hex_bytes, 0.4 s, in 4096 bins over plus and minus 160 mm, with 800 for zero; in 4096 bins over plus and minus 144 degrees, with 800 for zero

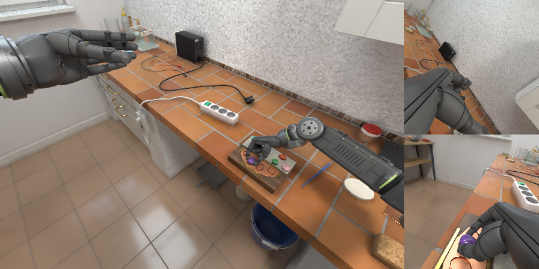R 170 497 375, -40 85 -35, -68 -1 73, 9, tips 15 23 105, 13 53 106, 6 37 57, -8 34 51, -18 34 46. L -106 93 264, 97 11 21, 23 -11 -97, 81, tips 13 10 103, 18 -89 104, 3 -89 105, -11 -90 102, -24 -88 86. Base. Camera 542, 0 71 71, 100 0 0

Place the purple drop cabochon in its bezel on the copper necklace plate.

800800800800800800D467F97B28037F4834804800800800800800800800800800800800800800800800000800800800800800800800800800800800800800800800800800800
